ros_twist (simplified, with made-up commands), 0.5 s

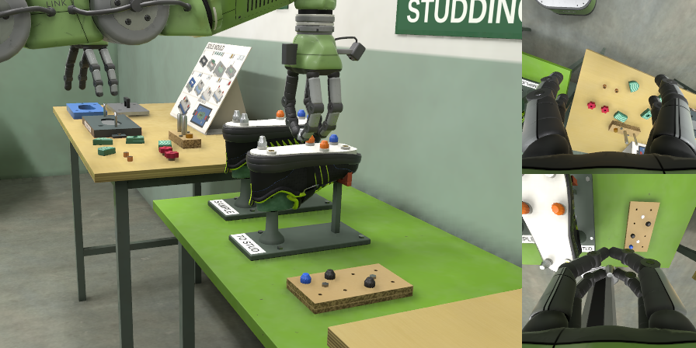R 520 -303 995, 0 -1 -100, -29 -96 1, 0, tips 18 -6 146, 18 7 146, -18 14 146, -18 -13 146. L 484 350 1005, 0 0 -100, 0 100 0, 126, tips 18 74 147, 18 -74 147, -18 -74 147, -18 74 147. Base. Camera -193 -936 1159, 67 70 -24, 73 -69 2

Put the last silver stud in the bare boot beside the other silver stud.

right_twist: {linear: {x: 0.037, y: 0.168, z: -0.021}, angular: {x: 0.00, y: 0.01, z: 0.96}}
right_gripper: {position: 0.000}
right_thumb: {thumb_x: 0.000, thumb_y: 0.000, thumb_z: 0.000}
right_index: {index_x: 0.000, index_y: 0.000, index_z: 0.000}
right_middle: {middle_x: 0.000, middle_y: 0.000, middle_z: 0.000}
right_ring: {ring_x: 0.000, ring_y: 0.000, ring_z: 0.000}
left_twist: {linear: {x: 0.000, y: 0.001, z: 0.000}, angular: {x: 0.00, y: 0.00, z: 0.00}}
left_gripper: {position: 0.126}
left_thumb: {thumb_x: 0.000, thumb_y: 0.000, thumb_z: 0.000}
left_index: {index_x: 0.000, index_y: 0.000, index_z: 0.000}
left_middle: {middle_x: 0.000, middle_y: 0.000, middle_z: 0.000}
left_ring: {ring_x: 0.000, ring_y: 0.000, ring_z: 0.000}
cmd_vel: {linear: {x: 0.000, y: 0.000}, angular: {z: 0.000}}
